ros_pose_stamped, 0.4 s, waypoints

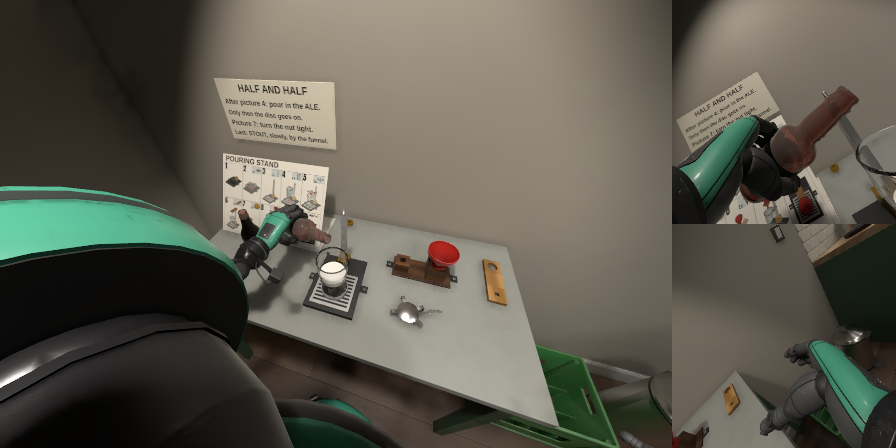R 421 -333 127, 66 67 -33, 71 -71 -1, 96, tips 15 -11 124, 21 104 125, 4 104 126, -12 105 122, -28 103 103. L 393 430 183, 77 4 -63, -62 -15 -77, 49, tips 15 -14 124, 21 -76 125, 4 -79 125, -12 -80 122, -27 -81 109. Base. Head 37 41. Camera 90 52 634, 57 46 -69, 61 -79 -3
right_pose: {position: {x: 0.4207, y: -0.3330, z: 0.1272}, orientation: {x: -0.754, y: -0.312, z: -0.533, w: 0.224}}
right_gripper: {position: 0.0960}
right_thumb: {thumb_x: 0.0151, thumb_y: -0.0106, thumb_z: 0.1235}
right_index: {index_x: 0.0208, index_y: 0.1037, index_z: 0.1246}
right_middle: {middle_x: 0.0041, middle_y: 0.1039, middle_z: 0.1258}
right_ring: {ring_x: -0.0125, ring_y: 0.1051, ring_z: 0.1218}
right_little: {little_x: -0.0282, little_y: 0.1028, little_z: 0.1032}
left_pose: {position: {x: 0.3931, y: 0.4303, z: 0.1825}, orientation: {x: -0.690, y: 0.583, z: -0.314, w: 0.292}}
left_gripper: {position: 0.0488}
left_thumb: {thumb_x: 0.0155, thumb_y: -0.0141, thumb_z: 0.1241}
left_index: {index_x: 0.0209, index_y: -0.0764, index_z: 0.1253}
left_middle: {middle_x: 0.0044, middle_y: -0.0794, middle_z: 0.1252}
left_ring: {ring_x: -0.0125, ring_y: -0.0804, ring_z: 0.1216}
left_little: {little_x: -0.0267, little_y: -0.0806, little_z: 0.1092}
base: {forward: 0.0000, left: 0.0000, turn_left: 0.000}
head: {pan: 0.652, tilt: 0.714}

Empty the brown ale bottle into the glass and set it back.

right_pose: {position: {x: 0.4207, y: -0.3332, z: 0.1272}, orientation: {x: -0.753, y: -0.312, z: -0.534, w: 0.224}}
right_thumb: {thumb_x: 0.0153, thumb_y: -0.0109, thumb_z: 0.1233}
right_index: {index_x: 0.0207, index_y: 0.1037, index_z: 0.1246}
right_middle: {middle_x: 0.0041, middle_y: 0.1041, middle_z: 0.1258}
right_ring: {ring_x: -0.0124, ring_y: 0.1047, ring_z: 0.1218}
right_little: {little_x: -0.0280, little_y: 0.1032, little_z: 0.1032}
left_pose: {position: {x: 0.4269, y: 0.4207, z: 0.2441}, orientation: {x: -0.701, y: 0.570, z: -0.338, w: 0.265}}
left_gripper: {position: 0.0338}
left_thumb: {thumb_x: 0.0151, thumb_y: -0.0502, thumb_z: 0.1151}
left_index: {index_x: 0.0201, index_y: -0.0560, index_z: 0.1211}
left_middle: {middle_x: 0.0047, middle_y: -0.0668, middle_z: 0.1218}
left_ring: {ring_x: -0.0120, ring_y: -0.0745, ring_z: 0.1210}
left_little: {little_x: -0.0266, little_y: -0.0797, little_z: 0.1093}
base: {forward: 0.0000, left: -0.0001, turn_left: 0.000}
